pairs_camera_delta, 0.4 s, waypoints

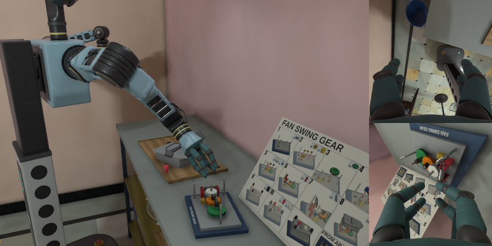R 78 146 956, 57 77 -28, -11 41 91, 19, tips 18 -18 131, 19 17 131, -19 18 131, -19 -18 131. L -426 -258 1629, 1 95 31, 57 25 -78, 112, tips 19 66 131, 19 -66 131, -19 -66 131, -19 66 131. Base. Camera 555, -1 -95 -31

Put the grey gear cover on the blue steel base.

R: position x=-57 y=-37 z=+132 rotation rx=+14.7 ry=-14.5 rz=+12.7 grip=+6 thumb thumb_x=+0 thumb_y=-3 thumb_z=+0 index index_x=+0 index_y=+4 index_z=+0 middle middle_x=+0 middle_y=+4 middle_z=+0 ring ring_x=+0 ring_y=-3 ring_z=+0 | L: position x=+0 y=+0 z=+0 | base forward=+0 left=+0 turn_left=+0.0
